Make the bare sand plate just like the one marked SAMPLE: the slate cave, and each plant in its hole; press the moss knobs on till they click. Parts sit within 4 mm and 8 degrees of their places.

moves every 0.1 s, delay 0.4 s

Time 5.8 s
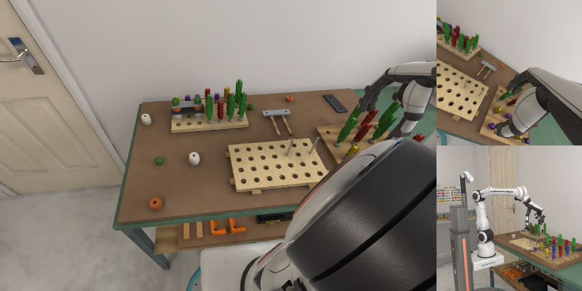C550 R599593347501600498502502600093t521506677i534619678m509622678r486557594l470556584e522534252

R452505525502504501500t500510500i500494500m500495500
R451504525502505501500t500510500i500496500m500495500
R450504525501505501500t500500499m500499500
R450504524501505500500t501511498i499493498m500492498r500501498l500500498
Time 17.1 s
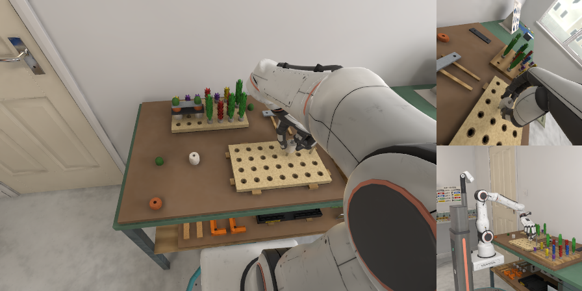C550 R562636360500600498600500509025t522544676i534591678m509590677r486560579l469559572e534532259

R501501499
hold
Rt501515496i499493498m500493498r500501500
R500500500t500506498i499497499m500497499
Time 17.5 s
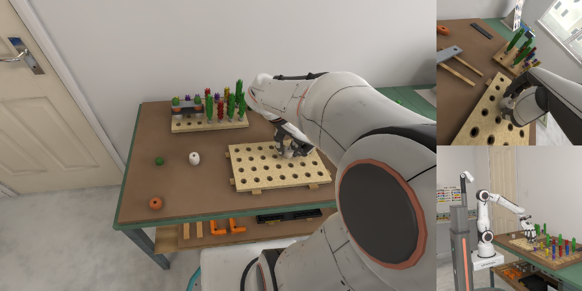C550 R562642360500600498600500509025t522544676i534591678m509590677r486560579l469559572e534532261

Rt500499500i500501500m500501500r500499500
Ri500501500m500501500r500499500
Rt500499500i500502500m500502500
Rt500498500i500502500m500503500
R501499499t500496500i500504500m500505500l500500501
R501493499t500493500i500506500m500507500r500499503l500499502
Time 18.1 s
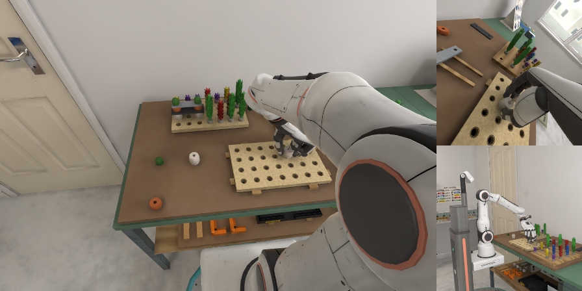C550 R562642360500600498600500509029t521542676i534592678m509591678r486560580l469559572e534532261

R500485500r500498509l501497507
R498474500r500498507l502496507
R495463500l501498507
R487460499t500498500i499502500m500502500r500500503l501500505
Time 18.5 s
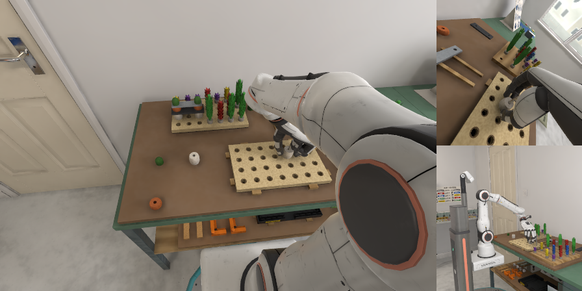C550 R562641360500600498600500509038t521537676i534596678m509596678r486559580l468559573e534532260

R479463499r500500503l500501504
R468468499r500500503l500500503
R459473499r500500503
R454480499r500500503
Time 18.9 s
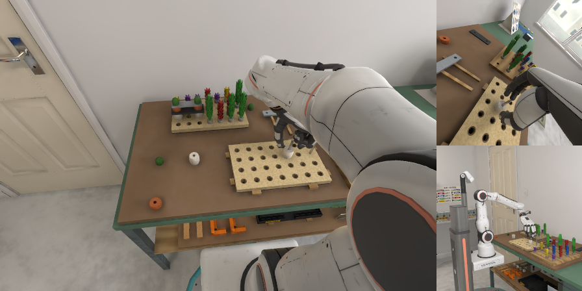C550 R559627360501600499600500509045t521534676i534600678m509600678r486557588l470555582e535533255

R450486499500500501500
R448491499l501500500
R448494498
R447498498
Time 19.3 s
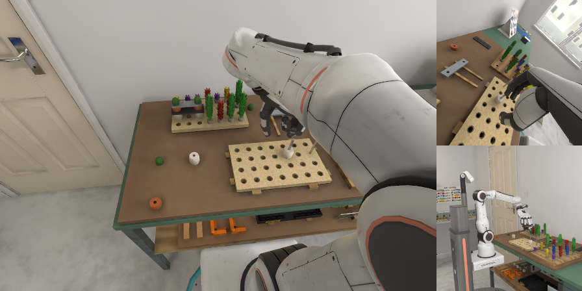C550 R543614360502600499600499509047t521533676i533601678m509601678r486557592l469555584e536533255

R447500499
R447503499
R447506498500499502500
R448511498
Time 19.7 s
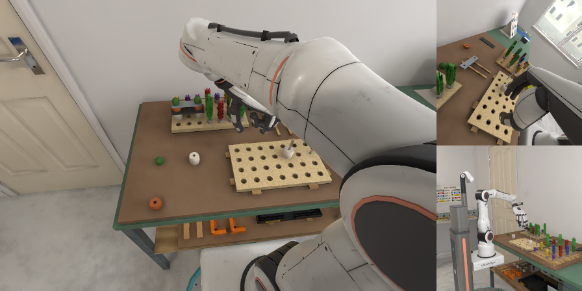C550 R520611359502600500600498508047t521532676i533601678m509601678r486557593l470555585e534532262

R451515498
R457522499
R464527499
R474533499
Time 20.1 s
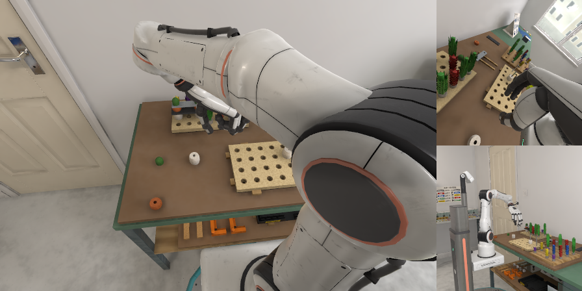C550 R497613359502600500600498509047t521532676i533601678m509601678r486557593l470555585e526533271

R482537499
R492532500
R497524500
R500515499
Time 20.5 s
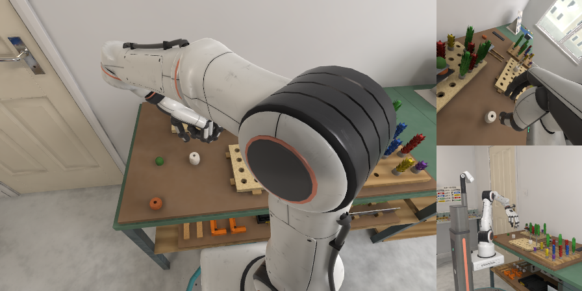C550 R481625359501600500600499509047t521532676i533601678m509601678r486557593l470555585e517536279

R501509499
R501504500
R501502500
hold
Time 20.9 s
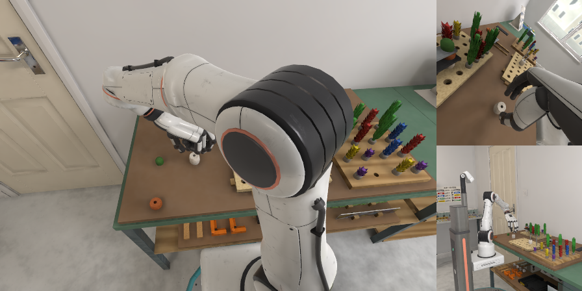C550 R478636359501600500600499509047t521532676i533601678m509601678r486557593l470555585e514537282

hold
hold
R502502499
R503508499
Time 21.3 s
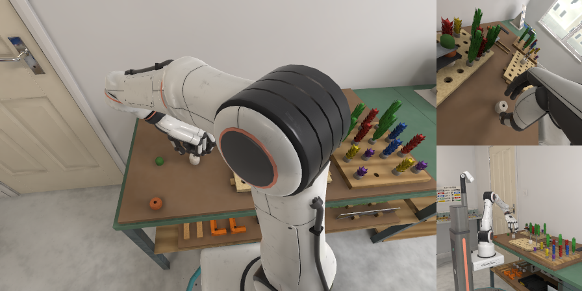C550 R478637359500600500600500509047t521532676i533601678m509601678r486557593l470555585e513537282

R503513499t500504500i500496500m500496500
R502517499501500500500
R501517499t500504500i500496500m500496500
R501513499t500503500i500496500m500496500
R501508500t500503500i500496500m500496500
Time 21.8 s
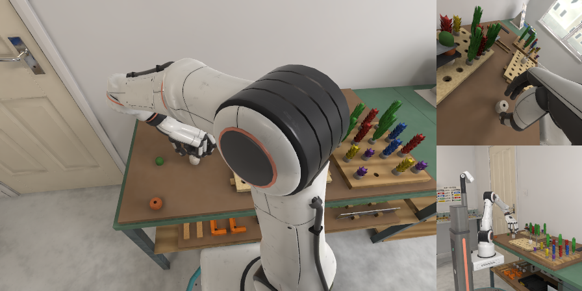C550 R479641359500600500600500509046t521533676i533600678m509600678r486557593l470555585e513538283

Rt500503500i500496500m500496500
Rt500503500i500496500m500496500
Rt500503500i500496500m500496500
Rt500504500i500496500m500495500
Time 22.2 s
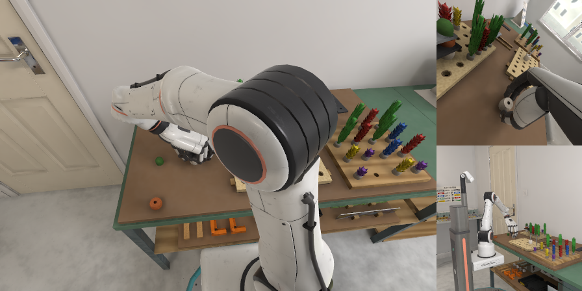C550 R479647359500600501600500509035t521538676i533594678m509594678r486557593l470555585e511538284

Rt500499500i500495500m500501500
Rt500502499i500499499m500499499
Rt501510498i500497499m500496498r500500497l500500498
Rt501514497i499495498m500493498r500500496l501500496
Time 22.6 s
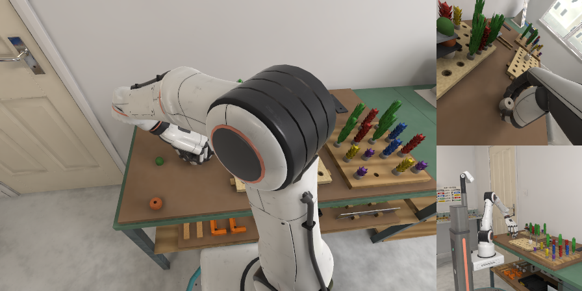C550 R479647359500600501600500509029t521540677i533590678m509590678r486557593l470555585e511538284

R501496499t501509498i499496499m500496499r500500496
R502487499t500509498i499495499m500495499r500500496l501501496
R505476500t501511497i499494498m500494497r500500496l501501496
R511465501r499500496
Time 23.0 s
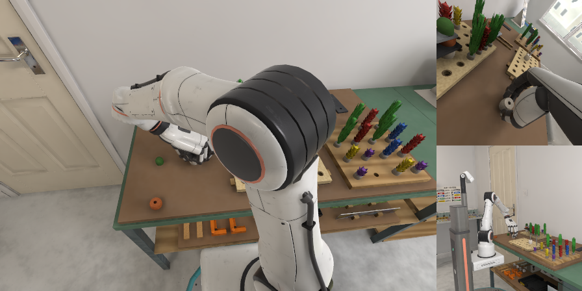C550 R479647359500600500600500509027t522541676i534589678m509590678r486557591l470556583e511538284

R520461501t501513497i499494498m500493497r499501496l500501497
R532464501500499500500t501516496i499493498r500501496l500501497
R543470501500498500500t501517495m500492497r500501496l500501497
R550477501500497500500r500501497l500501497
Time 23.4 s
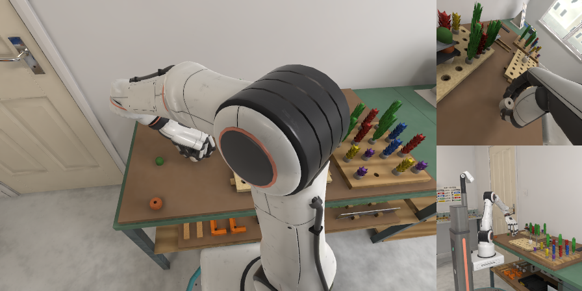C550 R481638359500600501600500509027t522541676i533588677m509590677r486557586l471557578e515537281

R554483502500497499500r499502498
R556488502500498499500i499492498r499502498l500501498
R556491503500498499500
R557492503500498498500r500502499
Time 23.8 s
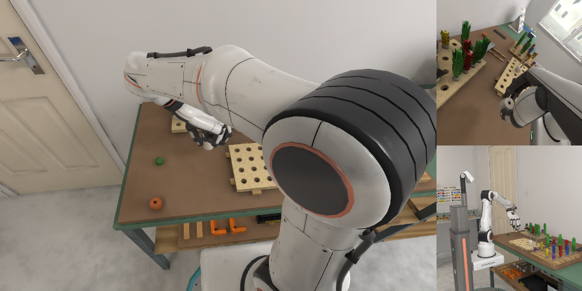C550 R498624360499600501599501512026t522542676i533589677m509590677r486558581l470558574e527533271

R557493502501498498500
R557493502501497498500
R556493503
R557493503500498498500
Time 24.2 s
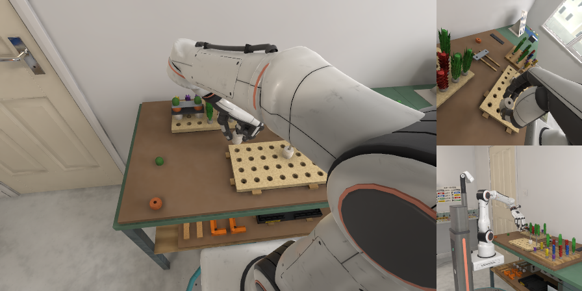C550 R522620360498600500599502516026t522542676i534588678m509590677r486560580l469559572e535532260

R556493502500497498500
R557493502501497498500
R556494503501498498500
R555495503501498498500
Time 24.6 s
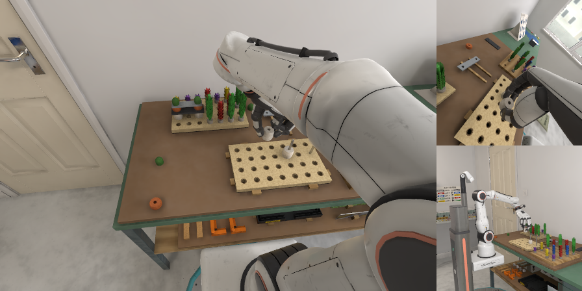C550 R546617361498600499598502520026t522542676i534588678m509590677r486561579l469559572e536533251

R549496503501498498500
R540499502
R527504501501499498500
R513509500
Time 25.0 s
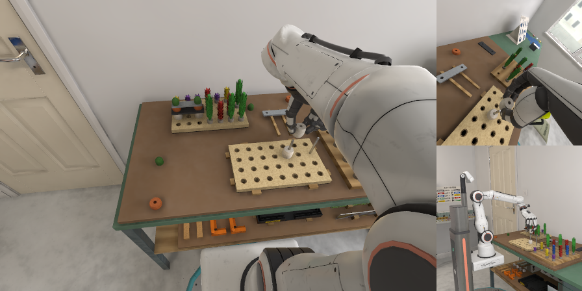C550 R570615362498600499597502524026t522542676i534588678m509590677r486561579l469559572e533533248

R504510500
R500507501
R499504500
R499502500
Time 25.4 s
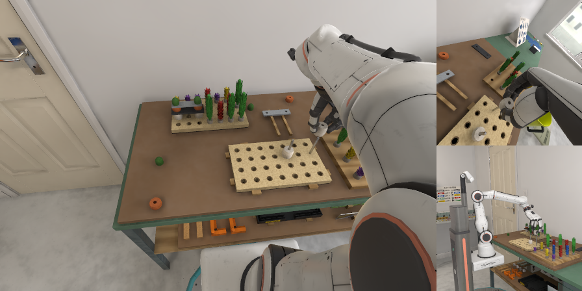C550 R583616362499600500596501526026t522542676i534588678m509590677r486561579l469559572e531533250

R500501500
hold
hold
hold
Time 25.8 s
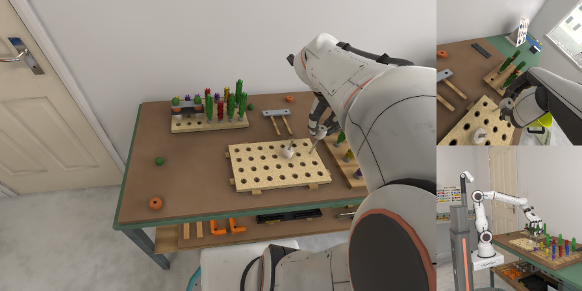C550 R583619362500600500597500526026t522542676i534588678m509590677r486561579l469559572e532533250

hold
R502500500501500500500
R503502500501500499500
R504505499
R503506499
R502504499
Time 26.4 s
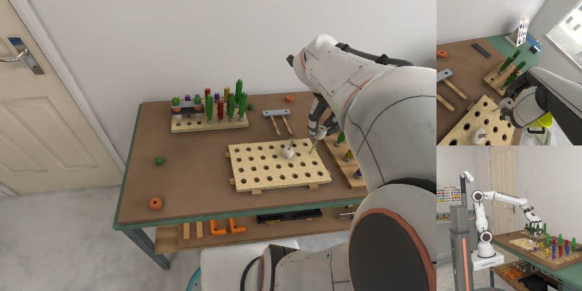C550 R583619362500600501596500526026t522542676i534588678m509590677r486561579l469559572e532533250

R500503499
hold
hold
R500499500
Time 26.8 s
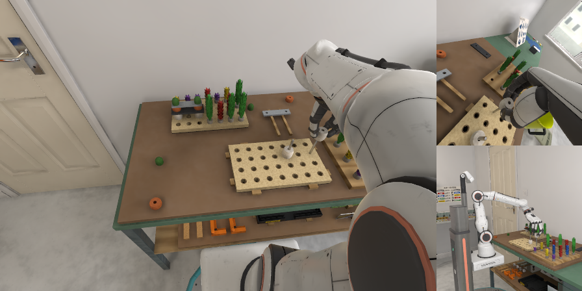C550 R584621362501600501596499526026t522542676i534588678m509590677r486561579l469559572e532533250

hold
R500502500
R500511500
R500520500
R500526500
R500529499
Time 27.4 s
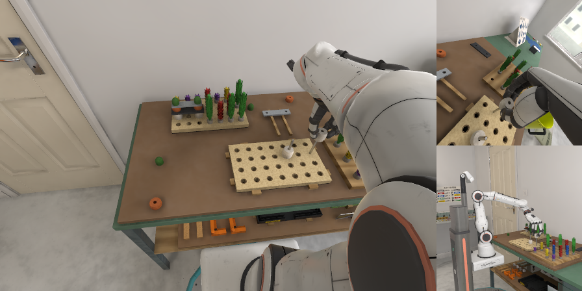C550 R584622362501600501597499526026t522542676i534588678m509590677r486561579l469559572e532533250

R500529499
R500525500
R500518500
R500511500
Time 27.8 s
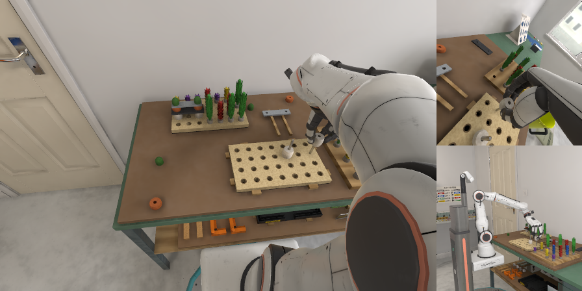C550 R584631362501600501596499526026t522542676i534588678m509590677r486561579l469559572e532533254

hold
hold
hold
hold
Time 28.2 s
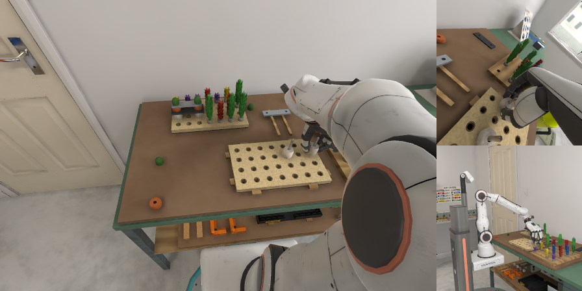C550 R584641362501600501596499526026t522542676i534588678m509590677r486561579l469559572e533532258

R500500499
R500502499
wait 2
Rt501510498i499496499m500495499
R500501500t500502500i500499500m500499500
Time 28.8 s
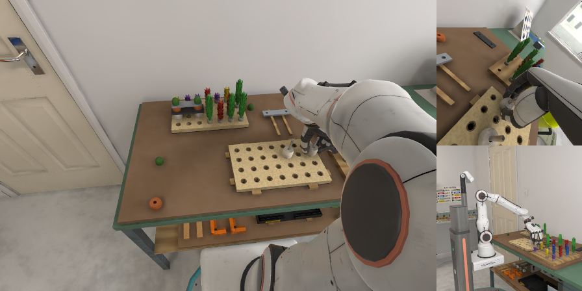C550 R584642362501600501596499526026t522542676i534588678m509590677r486561579l469559572e533532258

Rt500499500i500501500m500501500
Rt500499500i500502500m500502500
Rt500498500i500502500m500502500
Rt500498500i500503500m500502500
R500496500t500494500i500508500m500506500r500498503l501498503
R500489500m500506500r500499505l500498504
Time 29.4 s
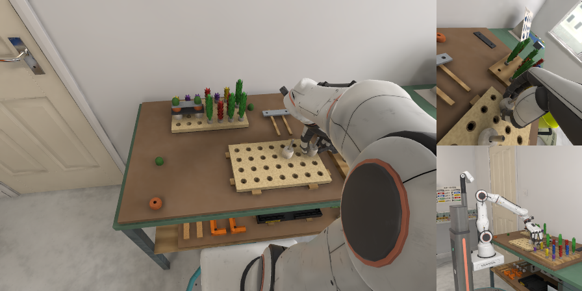C550 R584642362501600501596499526029t521540676i534589678m509591678r486561579l469559572e533532258

R501478500r500495507l501498508
R502467502t500499500i500502500r500498508l501499507
R503459508t500497500i500504500m500504500r500499506l501499503
R506458515t500494500i500506500m500506500r500501505l500500502
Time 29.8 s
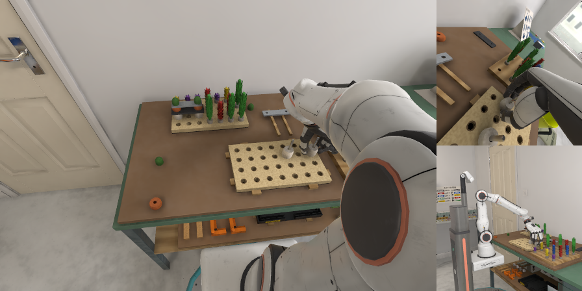C550 R584641362501600501596499526039t521536676i534596678m509596678r486560581l469558574e533532257

R510464524500501501500r500500503l500500503
R514471533r500500503
R518476541499501500500
R521483544499502500500l501499501
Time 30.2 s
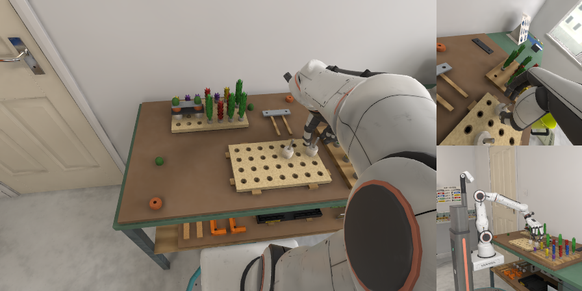C550 R585626365501600502597499526047t521532676i534601678m509600678r486557590l470556581e533533255

R524490546
R527495547501501499500
R527499546501501499500
R529502544501502500500
